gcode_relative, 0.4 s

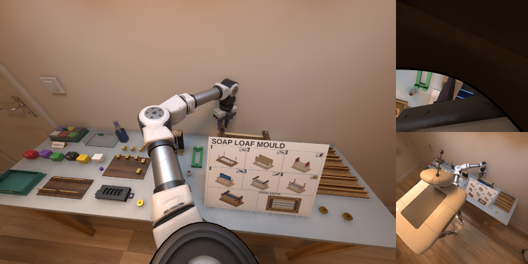R 834 -71 992, 0 0 -100, 57 -82 0, 33. Base. Camera 253 8 1487, 73 7 -68, 10 -100 0

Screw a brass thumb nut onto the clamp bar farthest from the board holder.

G91 G1 X0.3 Y0.1 Z0.4 A0.1 B-0.1 C44.8 S33.0
